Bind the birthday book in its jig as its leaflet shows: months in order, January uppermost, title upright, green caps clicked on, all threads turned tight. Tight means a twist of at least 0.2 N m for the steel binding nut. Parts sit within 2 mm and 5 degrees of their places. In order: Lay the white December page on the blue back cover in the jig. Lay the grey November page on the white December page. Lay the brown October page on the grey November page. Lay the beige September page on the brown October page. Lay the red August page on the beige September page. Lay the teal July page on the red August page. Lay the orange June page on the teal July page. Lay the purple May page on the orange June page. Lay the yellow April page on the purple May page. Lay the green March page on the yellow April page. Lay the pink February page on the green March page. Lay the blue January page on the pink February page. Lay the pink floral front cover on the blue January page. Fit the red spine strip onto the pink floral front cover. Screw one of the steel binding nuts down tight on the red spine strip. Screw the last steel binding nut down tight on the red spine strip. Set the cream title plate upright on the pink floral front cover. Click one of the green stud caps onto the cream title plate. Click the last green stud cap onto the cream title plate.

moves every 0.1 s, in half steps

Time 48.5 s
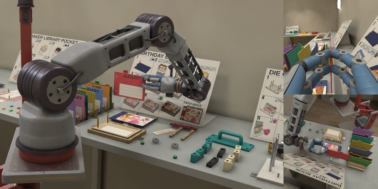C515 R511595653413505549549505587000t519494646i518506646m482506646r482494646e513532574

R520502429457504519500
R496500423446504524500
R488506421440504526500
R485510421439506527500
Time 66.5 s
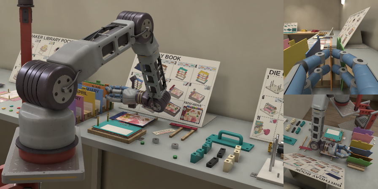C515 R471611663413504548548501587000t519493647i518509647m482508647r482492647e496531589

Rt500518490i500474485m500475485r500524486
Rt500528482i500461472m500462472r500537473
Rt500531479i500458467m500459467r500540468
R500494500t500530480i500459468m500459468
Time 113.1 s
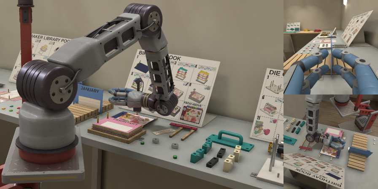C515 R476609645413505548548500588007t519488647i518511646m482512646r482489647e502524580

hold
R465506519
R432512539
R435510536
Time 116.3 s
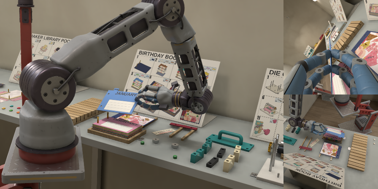C515 R505601610414514548535585539000t518496646i518507646m482507646r482495645e517512554

R504536456439506527500
R504538456440506529500
R504536459443504526500
R504528473463502517500
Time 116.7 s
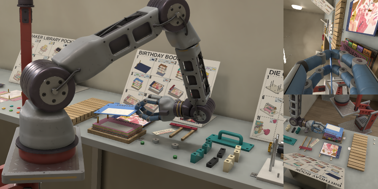C515 R505609601412517545517598497000t518496646i518507646m482507646r482495645e521516551

R502518492
R500508500497500499500
hold
hold
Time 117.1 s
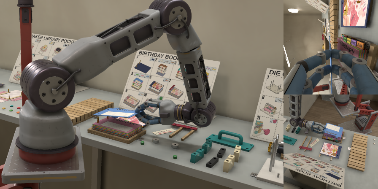C515 R506611599412517544515598491000t518496646i518507646m482507646r482495645e522517551

hold
R498504501500502500500
R497510499499504498500
R497510499t501528480i500457465r500538470
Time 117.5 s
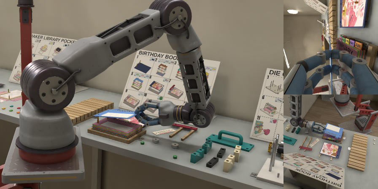C515 R505612600413518546515598490000t518496646i518507646m482507646r482495645e522517551

R498508501
R499506503
R499504503
R498504501
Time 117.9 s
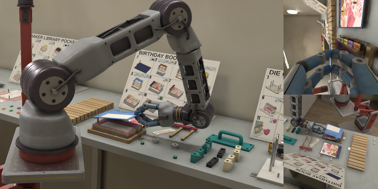C515 R505613600413518546515598490000t519495646i518507646m482507646r482495645e523518551

R497504499
R498504497
hold
R502504499
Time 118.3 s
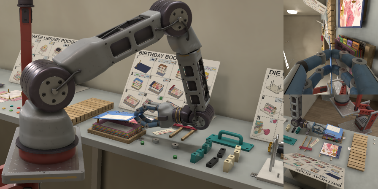C515 R505614600413518546515598490000t519495646i518507646m482507646r482495645e523518551

R503506501
R500514500499500498500
R499518498498500497500
R499514498
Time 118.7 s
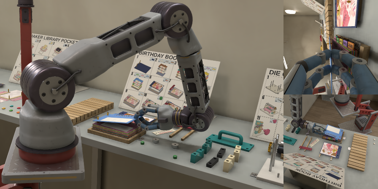C515 R505617600413520546517598489000t519495646i518507646m482507646r482495645e523520551

hold
hold
hold
Rt500515492i500475486m500477487r500522488
Rt500501500i500499500m500499500r500501500
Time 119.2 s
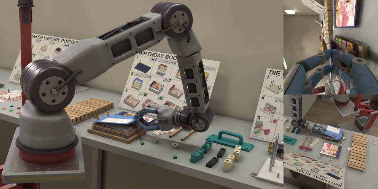C515 R505617600413520546517598489000t518495646i518507647m482507646r482495646e524520551

Rt500499500i500501500m500501500r500499500
hold
Rt500500499i500500499m500500499r500500499
Rt500500499i500500499r500500499
Rt500498499i500502499m500502499r500498499
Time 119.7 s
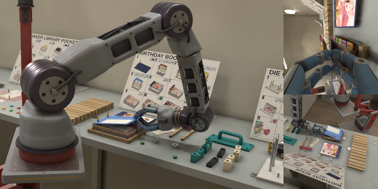C515 R505617600413520546517598489002t518492646i518510647m482510646r482492646e524520551

Rt500498499
hold
hold
R512500492
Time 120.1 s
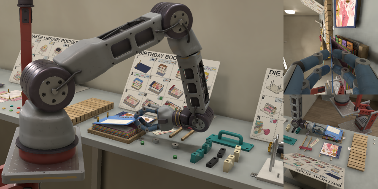C515 R505617599413520546517598489005t518490645i518511646m482511646r482491645e524520551

R532498476
R541490468
R535478474t500500501m500499501r500500501
R518470498502492489500t500499501i500500501m500500501r500499501
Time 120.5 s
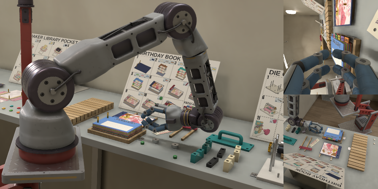C515 R512614594413521546518598489005t518490646i518511646m482511646r482490646e526520546

R496466527509474470500r500498501
R479468548514460457500t500499501
R475472556515456451500
R474476558515456451500
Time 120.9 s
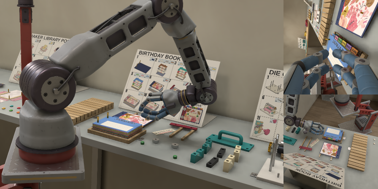C515 R509609602413541527544590505006t518489647i518511647m482511647r482489646e515509554

R473482560514456452500t500499500
R471488561514456452500
R469492565515456451500
R467494566515456451500
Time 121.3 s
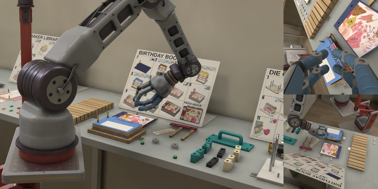C515 R503607616430571504568564535007t518488647i518511647m482511647r482489646e500500563

R467498566515456451500
R466500564515456451500
R466504564515456451500
R465510562515458451500
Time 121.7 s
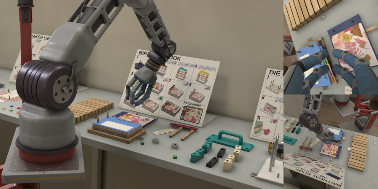C515 R497608627456590496570538561007t518488647i518511647m482511647r482489646e484493570

R465520562515458451500
R467532561515456451500
R467548558515456451500
R473544545512466461500
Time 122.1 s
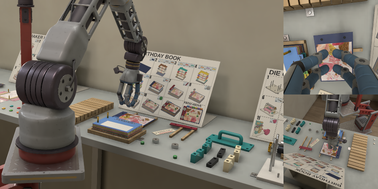C515 R491617642495600498552504586007t518488647i518511647m482511647r482489646e469492576

R486524522508484480500
R498506504
R502500499500500500500
hold
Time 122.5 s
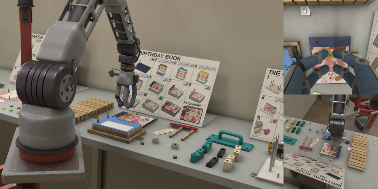C515 R490618643500600500548500588007t518488647i518511647m482511647r482489646e466492578

hold
Rt500497501i500503501m500503501r500496502
Rt500482505i500518504m500518504r500482505
Rt500460505i500541505m500540505r500460505
Rt500448500i500554500m500554500r500447500
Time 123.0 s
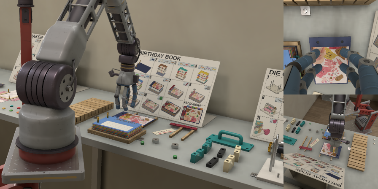C515 R490618643500600500548500588060t518461652i518537653m482536652r482464652e466493578

Rt500456495i500547495m500547495r500453495
Ri500528494m500528494
hold
Rt500497499m500504499
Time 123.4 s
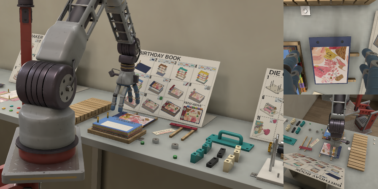C515 R490618643500600500548500588126t518427647i518573647m482573647r482427647e466493578

Rr500499500
hold
Rt500501500r500501500
R500508500t500507500i500496500m500496500r500504500
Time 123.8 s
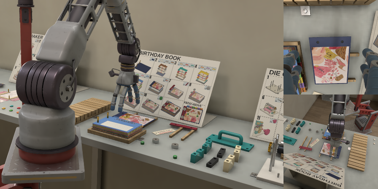C515 R490618643500600500548500588126t518427647i518574647m482574647r482427647e466493578

R501518497t500510500i500493500m500493500r500508500
R502528496t500511500i500490500m500490500r500510500
R502530496t500508500i500490500m500490500r500510500
R502530499t500501501i500494502m500494502r500506502
